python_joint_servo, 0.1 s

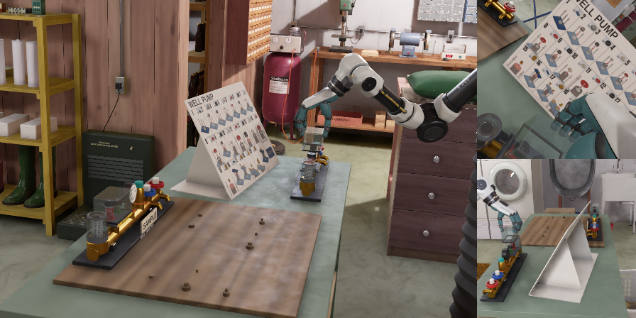R joints 15 35 111 18 -92 33, 479 -416 1060, 0 0 -100, 90 -43 0, 49, tips 15 11 125, 21 76 126, 4 75 125, -13 75 122, -28 72 109. Torso joints 446. Base. Camera 1215 1206 1482, -29 -92 -28, -96 29 4
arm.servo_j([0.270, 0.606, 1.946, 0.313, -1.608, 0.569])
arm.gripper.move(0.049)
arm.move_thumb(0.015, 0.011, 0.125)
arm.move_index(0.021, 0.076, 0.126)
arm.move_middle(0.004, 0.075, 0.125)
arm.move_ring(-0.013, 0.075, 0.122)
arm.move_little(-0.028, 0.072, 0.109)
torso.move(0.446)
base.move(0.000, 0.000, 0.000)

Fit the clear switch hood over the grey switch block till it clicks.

arm.servo_j([0.270, 0.608, 1.943, 0.318, -1.602, 0.563])
arm.gripper.move(0.034)
arm.move_thumb(0.014, 0.042, 0.119)
arm.move_index(0.020, 0.059, 0.122)
arm.move_middle(0.004, 0.067, 0.123)
arm.move_ring(-0.012, 0.071, 0.121)
arm.move_little(-0.027, 0.069, 0.109)
